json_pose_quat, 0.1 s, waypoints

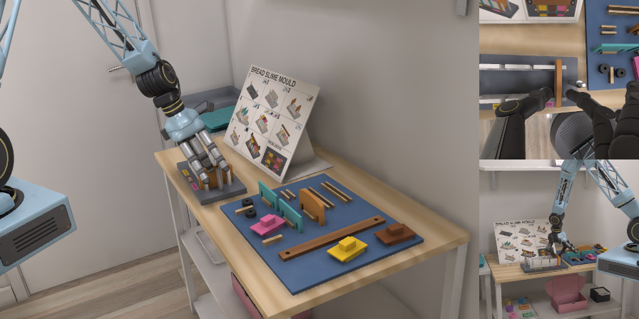R 636 -56 97, 21 -28 -94, -58 -81 11, 24, tips 0 -25 175, 30 121 160, 0 23 178, -30 120 161. Camera -215 -858 633, 71 57 -42, 58 -81 -11
{"arm": {"position": [0.636, -0.056, 0.097], "rotation": [0.103, 0.939, -0.295, 0.144], "gripper": 0.024, "thumb": [0.000, -0.025, 0.175], "index": [0.030, 0.121, 0.160], "middle": [0.000, 0.023, 0.178], "ring": [-0.030, 0.120, 0.161]}}

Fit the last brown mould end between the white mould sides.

{"arm": {"position": [0.636, -0.071, 0.138], "rotation": [0.104, 0.940, -0.294, 0.138], "index": [0.030, 0.124, 0.158], "ring": [-0.030, 0.125, 0.157]}}
